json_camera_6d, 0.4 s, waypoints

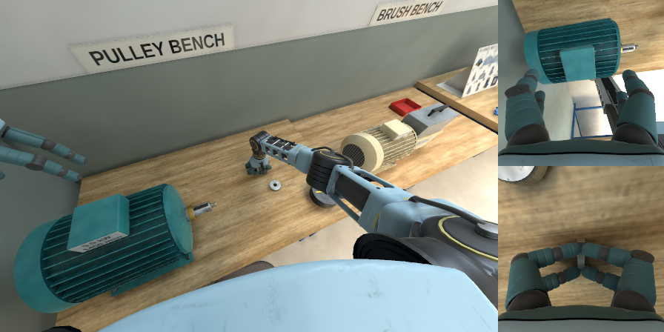R 46 28 842, 0 57 82, -96 22 -15, 1, tips 19 -8 108, 19 9 108, -19 8 108, -19 -9 108. L -374 15 286, 0 57 82, 97 -20 14, 112, tips 19 66 131, 19 -66 131, -19 -66 131, -19 66 131. Base. Head -14 55. Camera 1523, 0 -57 -82
{"right": {"position": [0.046, 0.028, 0.842], "rotation": [0.271, 0.790, -0.550, -0.963, 0.223, -0.154], "gripper": 0.001, "thumb": [0.019, -0.008, 0.108], "index": [0.019, 0.009, 0.108], "middle": [-0.019, 0.008, 0.108], "ring": [-0.019, -0.009, 0.108]}, "left": {"position": [-0.374, 0.015, 0.286], "rotation": [-0.248, -0.794, 0.555, 0.969, -0.204, 0.142], "gripper": 0.112, "thumb": [0.019, 0.066, 0.131], "index": [0.019, -0.066, 0.131], "middle": [-0.019, -0.066, 0.131], "ring": [-0.019, 0.066, 0.131]}, "base": [0.000, 0.000, 0.000], "head": [-0.250, 0.960]}

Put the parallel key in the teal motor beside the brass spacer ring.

{"right": {"position": [0.046, 0.025, 0.839], "rotation": [0.271, 0.789, -0.551, -0.962, 0.223, -0.155], "gripper": 0.000, "thumb": [0.019, -0.004, 0.107], "index": [0.019, 0.004, 0.106], "middle": [-0.019, 0.003, 0.106], "ring": [-0.019, -0.004, 0.105]}, "left": {"position": [-0.374, 0.015, 0.287], "rotation": [-0.248, -0.793, 0.556, 0.969, -0.204, 0.142], "gripper": 0.112, "thumb": [0.019, 0.066, 0.131], "index": [0.019, -0.066, 0.131], "middle": [-0.019, -0.066, 0.131], "ring": [-0.019, 0.066, 0.131]}, "base": [0.000, 0.000, 0.000], "head": [-0.249, 0.960]}
